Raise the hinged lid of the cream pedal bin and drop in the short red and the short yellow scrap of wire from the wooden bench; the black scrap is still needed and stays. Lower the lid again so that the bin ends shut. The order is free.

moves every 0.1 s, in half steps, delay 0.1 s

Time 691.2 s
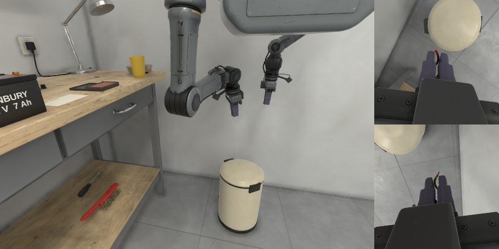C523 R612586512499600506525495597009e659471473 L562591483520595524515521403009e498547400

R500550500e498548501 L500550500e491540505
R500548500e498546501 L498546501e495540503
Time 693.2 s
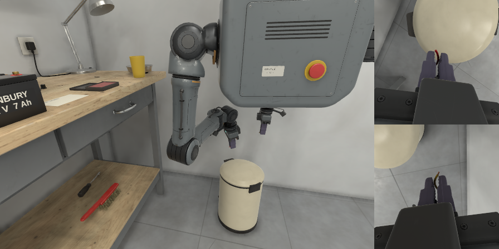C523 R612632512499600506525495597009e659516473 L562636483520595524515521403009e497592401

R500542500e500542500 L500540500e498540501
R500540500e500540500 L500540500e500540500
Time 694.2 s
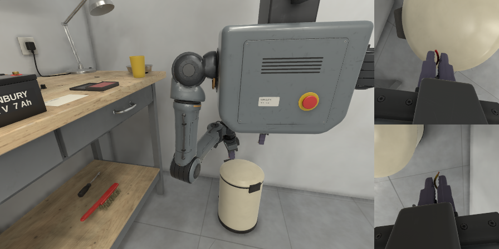C523 R612646512499600506525495597009e660530473 L562651483520595524515521403009e498607400

hold
hold
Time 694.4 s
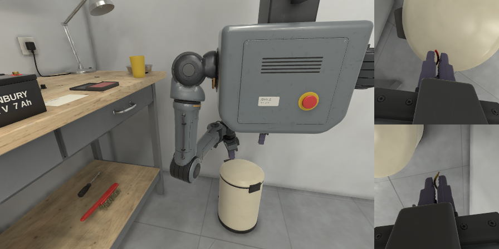C523 R612646512499600506525495597009e660530473 L562651483520595524515521403009e498607400

L493502516506508499500
L486502531512518497500
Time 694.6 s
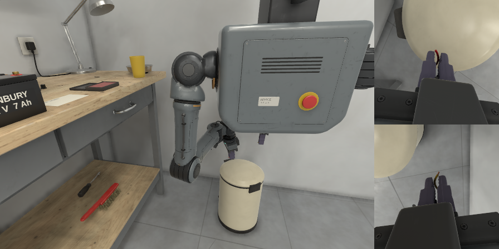C523 R612646512499600506525495597009e660530473 L562651484521595524514521403009e497607400

L478504542516526495500
L475508549518528494500
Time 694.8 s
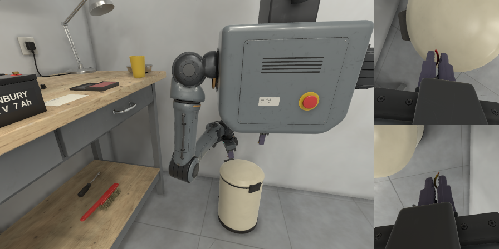C523 R612646512499600506525495597009e660530473 L560651488524593527506527404009e496607401

L476512551520530495500
L479514551520530495500
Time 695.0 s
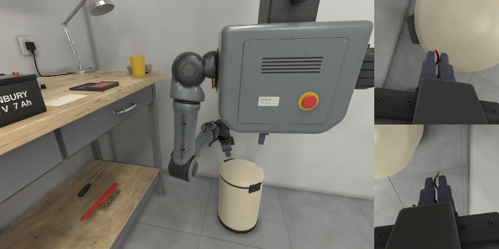C523 R612646512499600506525495597009e660530473 L557652493529591531496533406009e493607404

L477516552520530495500
L478518550519530493500
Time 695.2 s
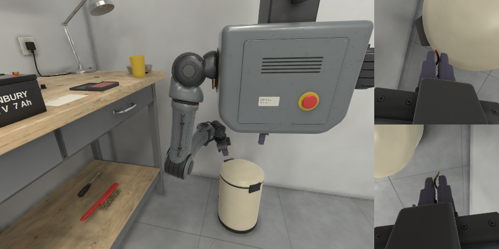C523 R612646512499600506525495597009e660531473 L555654499534588534486541410009e489606408

L479520547519530493500
L480524546520530495500
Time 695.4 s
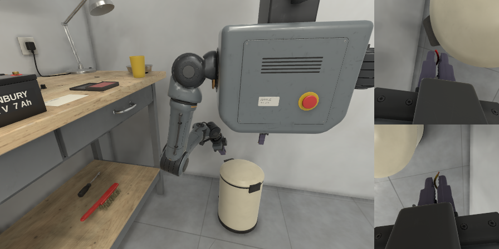C523 R612646512499600506525495597009e660531473 L552656505541584536477548415009e485605412

L482528545520530495500
L484530544519530493500
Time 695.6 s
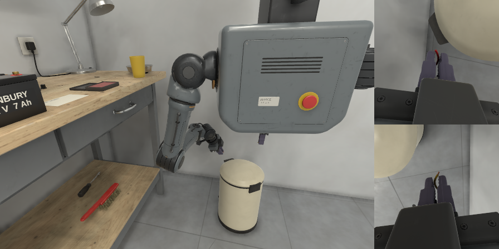C523 R612646512499600506525495597009e660531473 L550659510546580537468554422009e481604416

L483534542519530493500
L483536539520530495500
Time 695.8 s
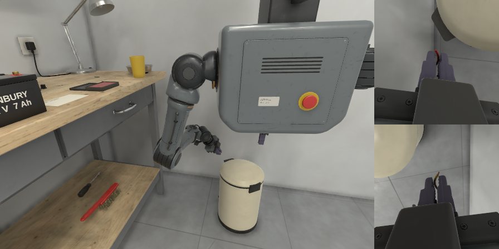C523 R612646512499600506525495597009e660531473 L549663514553576537461561431009e479602421

L486540536520528495500
L491546528520528495500
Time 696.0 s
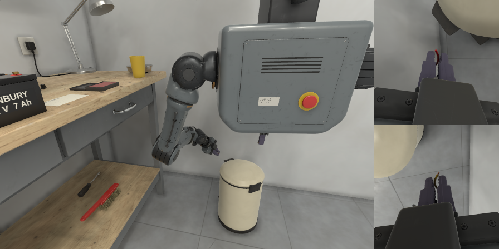C523 R612646512499600506525494597009e660531473 L547667519558573537455567441009e478601426

L493550520519530496500
L498552513519530496500
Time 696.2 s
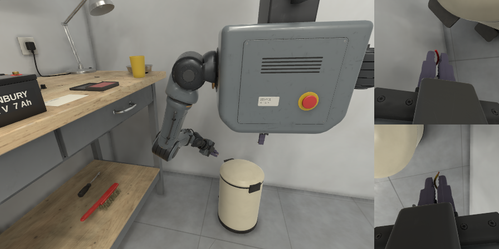C523 R612646512499600506525495597009e660531473 L546672522564569535450572451009e479600432

L503552501520530495500
L506552487520530495500
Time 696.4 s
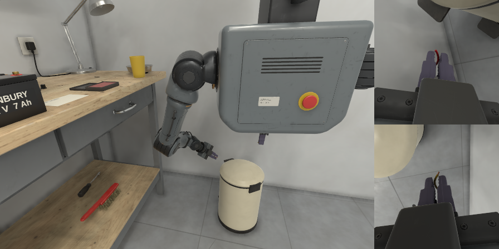C523 R612646512499600506525494597009e660531473 L546679523570564532446577466009e480598438

L509550476518528494500
L513544470518528494500
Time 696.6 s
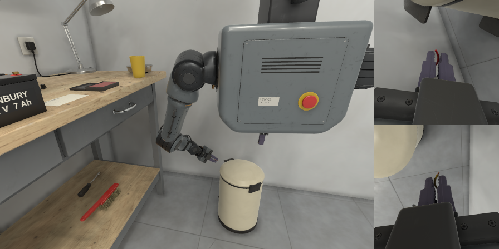C523 R612646512499600506525495597009e660531473 L547683521574561529444579475009e483596443

L513534470517526497500
L510524473512520497500
